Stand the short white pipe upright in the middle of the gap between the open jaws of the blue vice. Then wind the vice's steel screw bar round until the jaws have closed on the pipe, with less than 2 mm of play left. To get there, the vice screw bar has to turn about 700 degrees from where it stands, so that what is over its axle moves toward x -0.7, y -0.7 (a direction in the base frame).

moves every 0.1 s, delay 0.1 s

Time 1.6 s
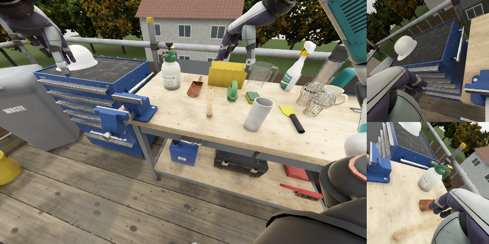C542 R537530351500600500451500587093t515490622i521603619m504605623r487605619l472601598e611532307 L416531345500600500550500413093t515510622i521397619m504395623r487394619l472398598e392518257

hold
R505501499e512484484
R510503499e527455459
R516504499e528432441
R526507498e522440436 L501498498
R536512499e516465442
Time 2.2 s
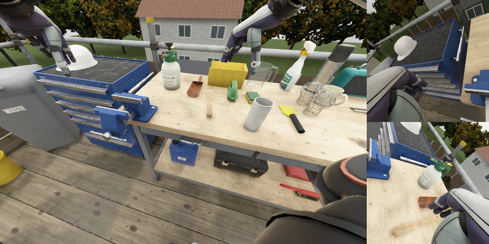C542 R543532351501600500450500587093t515490622i521603619m504605623r487605619l472602598e620516293 L416531345500600500549500413093t515510622i521397619m504395623r487394619l472398598e392518258

R543515500 L500500500
R546517500
R545519499
R543521498
R540524499
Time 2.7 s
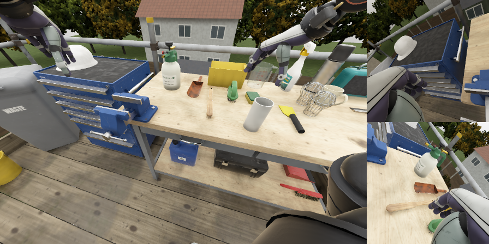C542 R566541351500600500451500587093t515490622i521603619m504605623r487605619l472602598e626505267 L416531345500600500550500413093t515510622i521397619m504395623r487394619l472398598e393518258

R535526499
R523524499
R511518499
R503509500
R501503500
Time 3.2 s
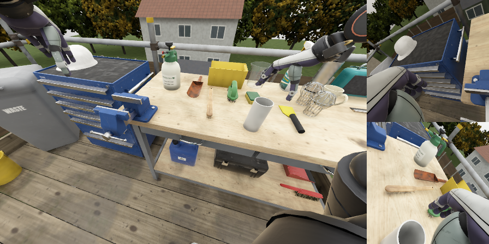C542 R579553351500600500451500587093t515490622i521603619m504605623r487605619l472601598e628507257 L416531345500600500550500413093t515510622i521397619m504395623r487394619l472398598e392518257

hold
hold
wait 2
R498506500t500503500i500497501m500497500r500497500l500498501
R497514501t500505500i500496501m500495500r500495500l500497502
R497523502i500496501m500495500r500495500
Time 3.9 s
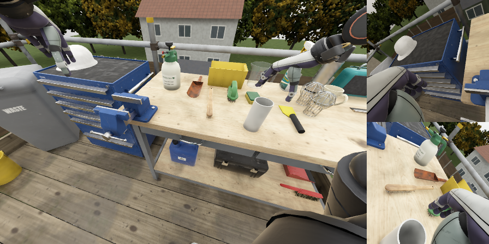C542 R579555351500600500451500587093t515491622i521603619m504604623r487605620l472601599e628507257 L416531345500600500550500413093t515510622i521397619m504395623r487394619l472398598e392518258

R498529501t500505500m500495500r500496500
R499529500t500505500m500495500r500496500l500497501
R500524500m500495500r500496500l500497502
R500519500t500505500i500499501m500495500r500496500l500498501
R500514499t500505500i500496501m500495500r500496500l501500500
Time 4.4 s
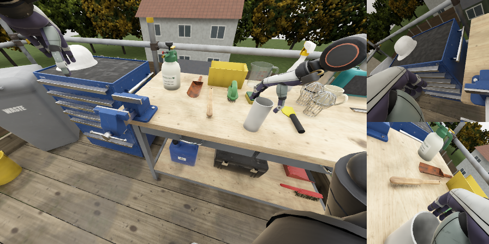C542 R578569352500600500451500587084t515499622i521599620m504596623r488597620l472596601e628508260 L416531345500600500550500413093t515510622i521397619m504395623r487394619l472398598e392518257

R500507499i500501500m500495500r500496500l500498501
Rt500503500i500499500m500495500r500496500l500497502
Rt500503500m500495500r500496500l500496502
Rt500503500m500495500r500496500l500496502
Rt500503500m500495500r500496500l500496502
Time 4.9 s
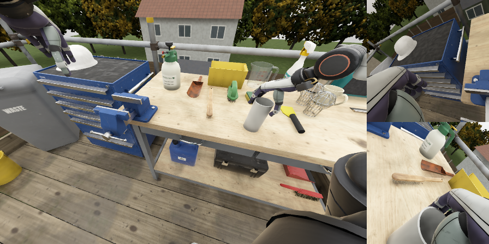C542 R578573352500600500451500587073t515504622i521597621m504589623r488590620l472593603e628508260 L416531345500600500550500413093t515510622i521397619m504395623r487394619l472398598e392518257

Ri500496501m500495500r500496500l500496501
Rt500499500i500493502m499500500r500496500l501496501
Rt500498500i500491502m500501500r500496500
Ri500490501r500496500l500501500
Rt500501500i500497501l500501500
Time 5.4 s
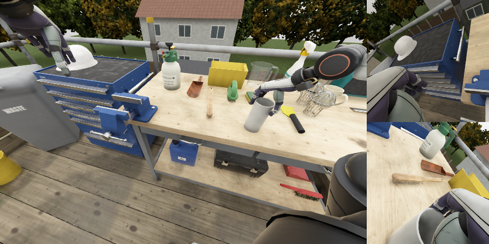C542 R578573352500600500451500587068t515505622i521590623m504586623r488584620l472587605e628508260 L416531345500600500550500413093t515510622i521397619m504395623r487394619l472398598e392518257

Rt500509500i500497501m500497500l500498501
Rt501518499i500494501m500495500l500495501
Rt501522498i499488501m500494499l500496501 Lt505497501i500498499m500499500
Ri499487500 Lt531480502i501488494m500492498r500497499
R500499500t501523497i499487500m500493499r500498500l500498501 Lt555450491i503474485m500476491r499489495l498496497
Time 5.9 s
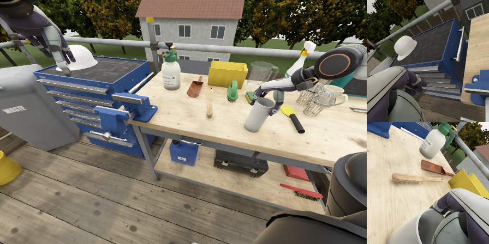C542 R578572352500600500451500587063t515506622i521585623m504584623r488582620l472583606e628508260 L416531345500600500550500413093t519508623i521395618m504394623r487394619l472398598e392518258

Rt501524497i500489500 Lt552424471i505469477m500470486r497478487l495493495
Lt518414455i504480483m500471482r496472479l491487489
Lt485433461i502491491m501482487l491487487
Li501497496m501490491
Lt487489495i501500499m500497497r499497497
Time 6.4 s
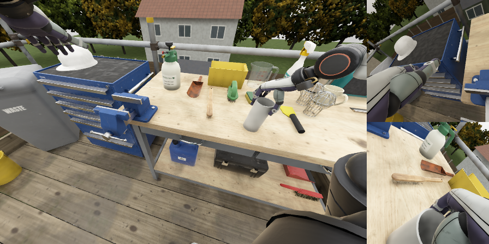C542 R578572352500600500451500587062t515508623i521584623m504584623r488580620l472581606e628508260 L416531345500600500550500413029t567404578i526363596m504356603r484363598l462384586e392518257

Lt494501504i501506506m500518513r500507507l499500500
Lt493510512i502513512m500571521r502541522l501514512
Lt486517516i502523518m501605490r506590507l509556518
Lt478519512m501589462r508597467l518581493
Lr505564453l517568469
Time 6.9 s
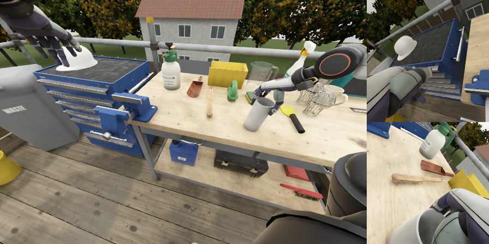C542 R578572352500600500451500587062t515508623i521584623m504584623r488580620l472581606e628508260 L416531345500600500550500413000t547411591i529381611m505445613r488431617l466419603e392518257

Lt490507502i500506503m500513474r503522467l515533464
Li500503501m500503488
Lt499502501m500501493r500502494
R500495499 L500501497500501499500i500501500r500501493l501500497
R500485499 L499504491500501496500t500501500r500500496
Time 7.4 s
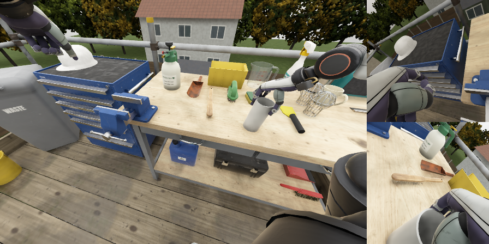C542 R578572352500600500451500587062t515508623i521584623m504584623r488580620l472581606e628508260 L416531345500600500549500413000t533421594i529389615m505471575r492473573l482471566e392518257

R500471500 L498508482500503492500r500500497
R500456500500499500500 L497511474500505489500
R497448499500497500500 L497514468500506487500
R493446500500494500500 L497516466500507486500
R484450500500492500500 L497517464500508486500
